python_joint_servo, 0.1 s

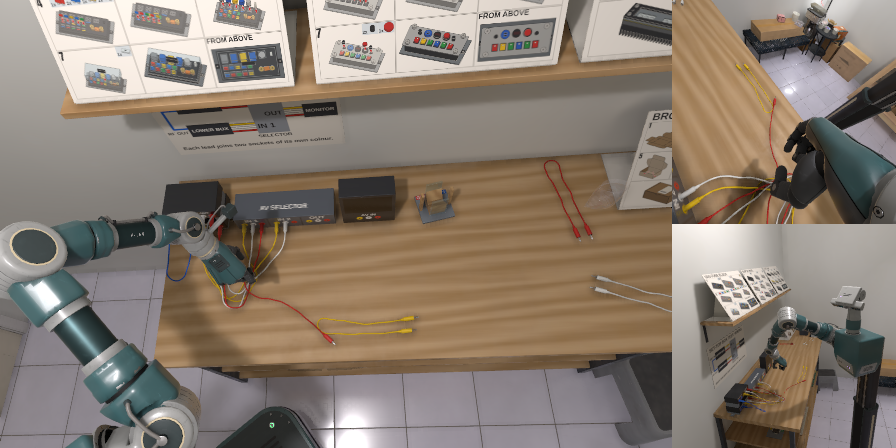R joints 120 -5 141 112 -153 -39 142, 350 -410 207, 22 -27 -94, -96 10 -25, 11, tips 18 28 106, 18 66 108, 7 43 75, -10 40 66, -21 39 60. Torso joints 851. Base. Camera -161 -434 1276, 38 -18 -91, -61 -79 -10
arm.servo_j([2.099, -0.087, 2.454, 1.955, -2.662, -0.689, 2.486])
arm.gripper.move(0.011)
arm.move_thumb(0.018, 0.028, 0.106)
arm.move_index(0.018, 0.066, 0.108)
arm.move_middle(0.007, 0.043, 0.075)
arm.move_ring(-0.010, 0.040, 0.066)
arm.move_little(-0.021, 0.039, 0.060)
torso.move(0.851)
base.move(0.000, 0.000, 0.000)

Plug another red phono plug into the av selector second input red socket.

arm.servo_j([2.061, -0.026, 2.384, 1.955, -2.600, -0.809, 2.581])
arm.move_index(0.017, 0.066, 0.108)
arm.move_middle(0.007, 0.043, 0.074)
arm.move_ring(-0.010, 0.041, 0.065)
arm.move_little(-0.021, 0.039, 0.059)
